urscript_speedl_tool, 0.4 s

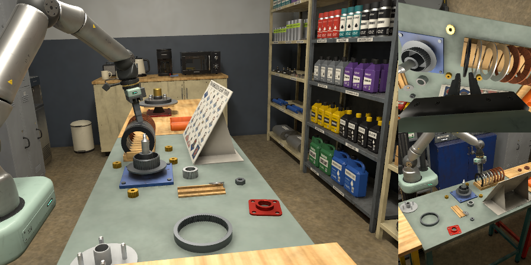R -236 263 1187, 16 99 2, -34 3 94, 18. Base. Camera 1247, -1 26 96, 100 3 0

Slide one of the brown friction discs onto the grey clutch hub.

speedl(in_tool([0.030, 0.221, -0.015, 0.07, -0.42, 0.36]), a=5)
rq_move(212)
set_base([0.000, 0.000, 0.000])
